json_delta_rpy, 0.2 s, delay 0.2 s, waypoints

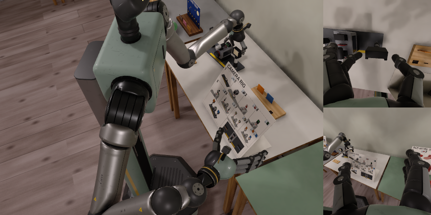R 418 -239 1309, 55 80 -23, 82 -57 0, 126, tips 0 -75 145, 23 74 147, 0 74 147, -23 74 147. L 451 623 958, 13 11 -99, 63 -78 -1, 72, tips 0 46 144, 23 -92 137, 0 -44 146, -23 -93 137. Base. Camera 329 -685 2082, -18 58 -79, 98 16 -11

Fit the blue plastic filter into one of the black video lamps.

{"right": {"position": {"x": 0.0, "y": -0.9, "z": -0.2}}, "left": {"position": {"x": 14.2, "y": -16.2, "z": 18.2}, "rotation": {"roll": 1.0, "pitch": 0.4, "yaw": -4.9}, "grip": 0.58, "thumb": {"thumb_x": 0.0, "thumb_y": 0.5, "thumb_z": 0.0}, "index": {"index_x": 0.0, "index_y": -8.6, "index_z": -6.3}, "middle": {"middle_x": 0.0, "middle_y": -1.4, "middle_z": -0.1}, "ring": {"ring_x": 0.0, "ring_y": -8.8, "ring_z": -6.4}}, "base": {"forward": -0.2, "left": 0.6, "turn_left": 0.0}}
